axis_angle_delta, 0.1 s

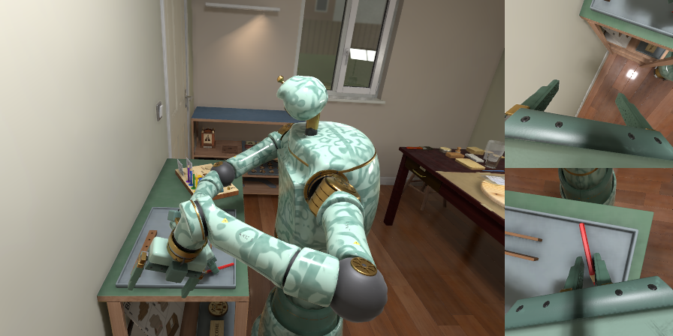R 374 101 23, -39 -15 -91, -36 93 0, 20. L 486 372 220, 42 -9 -90, -90 -16 -41, 105. Base. Camera 367 873 735, -11 -90 -41, -99 10 6

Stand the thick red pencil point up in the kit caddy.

right position: 0.0 0.0 0.1; gripper: 0.8
base: 0.0 0.0 0.0
